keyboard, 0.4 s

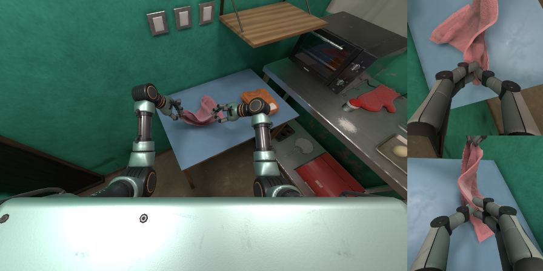R 60 578 460, -71 61 35, 0 -50 87, 0, tips 0 -7 146, 12 3 147, -12 2 147. L -125 575 466, 40 86 31, 0 34 -94, 0, tips 0 9 146, 12 -2 147, -12 -7 147. Base. Head 0 60. Camera 755, 0 87 50, 100 0 0

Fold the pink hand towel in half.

R> d2 r9 s1 i1 L> d2 r9 i1
